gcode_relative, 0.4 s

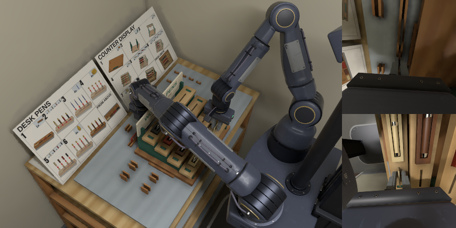R 343 -82 919, 0 0 -100, 100 0 0, 14. L 622 38 870, 0 0 -100, -100 0 0, 3. Base. Camera 67 712 2058, 32 -52 -79, -84 -54 1

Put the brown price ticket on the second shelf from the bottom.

T1 G91 G1 X0.8 Y-1.5 Z26.3
T2 G91 G1 X0.4 Y-0.8 Z23.0 A0.0 B0.0 C0.0 S0.4
